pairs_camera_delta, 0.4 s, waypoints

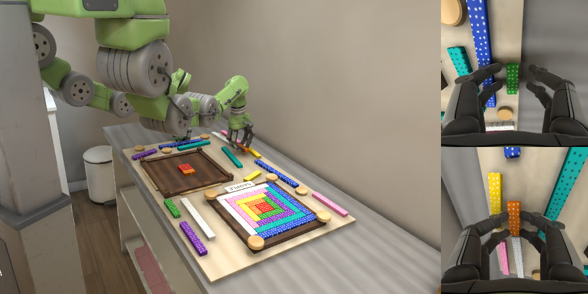R 87 -8 1324, 11 85 51, -85 35 -39, 16, tips 18 -16 146, 18 15 145, -18 15 145, -18 -16 146. L -178 -47 1413, -6 91 42, -49 -39 78, 44, tips 18 31 147, 18 -30 146, -18 -30 146, -18 31 147. Base. Camera 594, 5 -91 -42

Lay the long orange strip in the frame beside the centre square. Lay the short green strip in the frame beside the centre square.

R: position x=-62 y=+4 z=-56 rotation rx=-0.1 ry=+0.3 rz=-0.6 grip=-15 thumb thumb_x=+0 thumb_y=+10 thumb_z=-4 index index_x=+0 index_y=-14 index_z=-6 middle middle_x=+0 middle_y=-15 middle_z=-6 ring ring_x=+0 ring_y=+15 ring_z=-6 | L: position x=+0 y=+0 z=+2 rotation rx=+0.1 ry=+0.0 rz=+0.0 grip=+1 thumb thumb_x=+0 thumb_y=+0 thumb_z=+0 index index_x=+0 index_y=-1 index_z=+0 middle middle_x=+0 middle_y=-1 middle_z=+0 ring ring_x=+0 ring_y=+0 ring_z=+0 | base forward=+0 left=+0 turn_left=+0.0
